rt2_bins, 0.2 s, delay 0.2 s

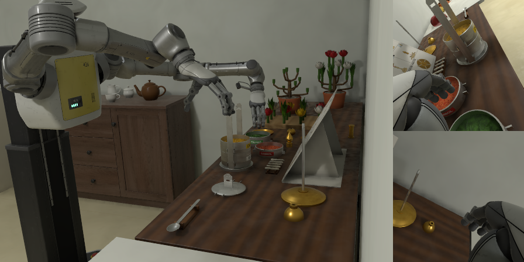R 676 -125 302, 0 0 -100, 97 -24 0, 104, tips 7 -22 127, 25 124 128, 7 124 128, -11 124 124. L 645 541 99, 0 -1 -100, -32 95 0, 104, tips 7 24 126, 25 -127 126, 7 -127 127, -11 -128 122. Base. Camera 1075 -1164 531, -38 89 -25, 92 37 -7

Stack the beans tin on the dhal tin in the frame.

0 128 128 128 128 128 128 0 128 128 128 128 128 128 128 128 128 128 128 128 128 128 117 128 128 128 0 128 128 128 128 128 128 128 128 128 128 128 128 128 128 128
